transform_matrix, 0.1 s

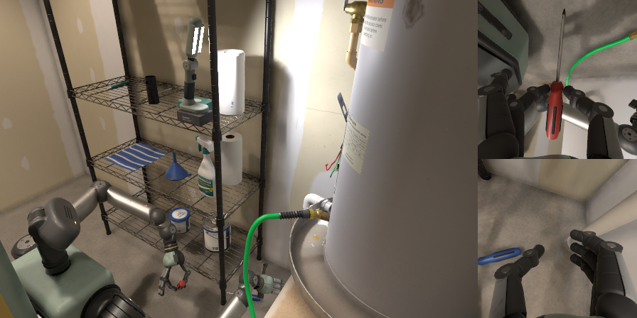R 698 -411 151, 65 -20 -73, 12 -93 36, 42, tips 0 -31 145, 23 29 147, 0 29 147, -23 29 146. L 408 -107 253, -37 -54 -75, 88 -47 -9, 21, tips 0 19 144, 23 -77 145, 0 -19 146, -23 -78 145. Camera -194 -815 1355, 73 49 -48, 55 -83 0
right matrix: 0.750 0.118 0.651 0.698 0.321 -0.925 -0.202 -0.411 0.579 0.360 -0.731 0.151; gripper: 0.042; thumb: 0.000 -0.031 0.145; index: 0.023 0.029 0.147; middle: 0.000 0.029 0.147; ring: -0.023 0.029 0.146
left matrix: 0.306 0.875 -0.375 0.408 0.692 -0.475 -0.543 -0.107 -0.654 -0.093 -0.751 0.253; gripper: 0.021; thumb: 0.000 0.019 0.144; index: 0.023 -0.077 0.145; middle: 0.000 -0.019 0.146; ring: -0.023 -0.078 0.145

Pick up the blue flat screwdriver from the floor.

right matrix: 0.729 0.258 0.634 0.700 0.466 -0.866 -0.183 -0.404 0.502 0.429 -0.751 0.144; ring: -0.023 0.028 0.146
left matrix: 0.306 0.875 -0.375 0.408 0.692 -0.475 -0.544 -0.106 -0.654 -0.093 -0.751 0.253; gripper: 0.006; thumb: 0.000 -0.009 0.129; middle: 0.000 0.021 0.121
